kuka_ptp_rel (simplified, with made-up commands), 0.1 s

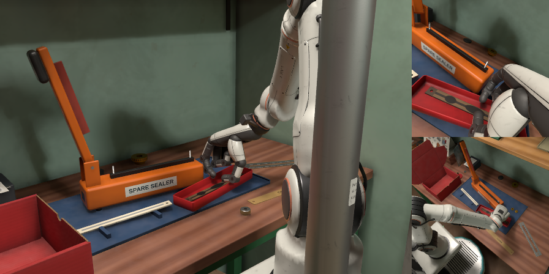R joints 38 10 126 51 48 -102, 518 -159 31, 1 24 -97, 99 11 4, 12, tips 25 42 154, 26 88 156, 9 64 89, -14 61 79, -31 59 72. Torso joints 459. Camera -309 541 507, 75 -59 -30, -62 -78 -1

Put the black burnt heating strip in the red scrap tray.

PTP_REL {A1 0.05, A2 -0.10, A3 0.00, A4 -0.15, A5 0.09, A6 0.10}
GRIP(15.2)
SET_ring({ring_x 1.5, ring_y 0.2, ring_z -0.4})
SET_little({little_x -1.6, little_y 0.0, little_z 0.0})
